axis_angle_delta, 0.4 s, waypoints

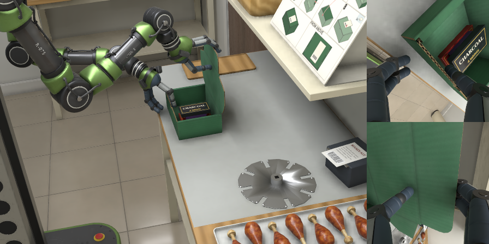R 653 -13 239, 88 12 -45, 45 7 89, 50, tips 0 -34 145, 12 34 146, -12 33 147. L 491 57 44, 40 -25 -88, 63 -62 47, 59, tips 0 38 146, 12 -38 147, -12 -38 147. Base. Camera 335 -1548 996, 11 84 -54, 98 -18 -7

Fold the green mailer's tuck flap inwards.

right position: 0.1 0.2 -0.5; rotation: 0.17 -0.98 0.13 8.0; gripper: 5.0; thumb: 0.0 0.0 0.0; index: 0.0 -0.1 0.0; middle: 0.0 0.0 0.0
left position: 0.0 0.0 0.0; gripper: 6.0; thumb: 0.0 0.1 0.0; index: 0.0 0.0 0.0; middle: 0.0 0.0 0.0
base: 0.0 0.0 0.0
